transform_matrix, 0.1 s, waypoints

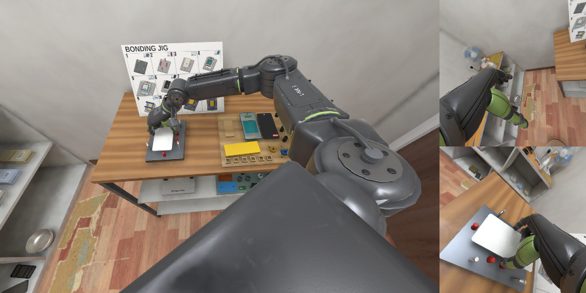R 553 -104 59, 6 -3 -100, 54 84 1, 49, tips 15 3 124, 15 91 125, 6 45 65, -10 42 57, -22 41 52. L 402 370 478, 0 0 -100, -100 0 0, 96, tips 15 12 123, 21 -106 124, 4 -106 125, -13 -107 122, -28 -104 102. Base. Head -37 56. Camera 80 -41 581, 44 -33 -83, -60 -80 0
right matrix: -0.842 0.536 0.062 0.553 0.535 0.844 -0.032 -0.104 -0.070 0.006 -0.998 0.059; gripper: 0.049; thumb: 0.015 0.003 0.124; index: 0.015 0.091 0.125; middle: 0.006 0.045 0.065; ring: -0.010 0.042 0.057; little: -0.022 0.041 0.052
left matrix: 0.000 -1.000 -0.003 0.402 -1.000 0.000 -0.001 0.370 0.001 0.003 -1.000 0.478; gripper: 0.096; thumb: 0.015 0.012 0.123; index: 0.021 -0.106 0.124; middle: 0.004 -0.106 0.125; ring: -0.013 -0.107 0.122; little: -0.028 -0.104 0.102
base: 0.000 0.000 0.000
head: -0.638 0.981

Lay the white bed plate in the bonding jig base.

right matrix: -0.842 0.536 0.062 0.552 0.535 0.844 -0.033 -0.105 -0.070 0.006 -0.998 0.055; gripper: 0.035; thumb: 0.015 0.012 0.125; index: 0.015 0.083 0.126; little: -0.021 0.041 0.052
left matrix: 0.001 -1.000 -0.002 0.402 -1.000 -0.001 0.000 0.369 0.000 0.002 -1.000 0.478
base: 0.001 0.000 0.000
head: -0.632 0.980
